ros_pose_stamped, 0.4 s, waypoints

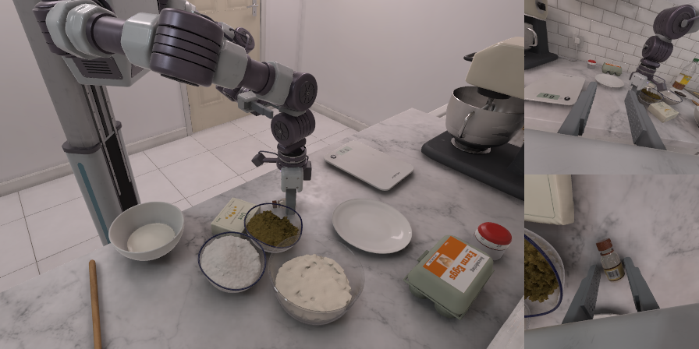R 565 -266 6, 3 0 -100, -8 100 0, 40. L 514 -27 150, 69 -72 0, -72 -69 0, 47. Camera 564 -879 542, -9 81 -58, 99 12 1
right_pose: {position: {x: 0.5651, y: -0.2657, z: 0.0061}, orientation: {x: -0.038, y: 0.999, z: 0.001, w: 0.017}}
right_gripper: {position: 0.0399}
left_pose: {position: {x: 0.5138, y: -0.0269, z: 0.1499}, orientation: {x: 0.651, y: -0.278, z: 0.649, w: 0.278}}
left_gripper: {position: 0.0472}

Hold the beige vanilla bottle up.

right_pose: {position: {x: 0.5533, y: -0.2659, z: 0.0045}, orientation: {x: -0.037, y: 0.997, z: 0.006, w: 0.069}}
left_pose: {position: {x: 0.5136, y: -0.0271, z: 0.1499}, orientation: {x: 0.651, y: -0.278, z: 0.649, w: 0.278}}
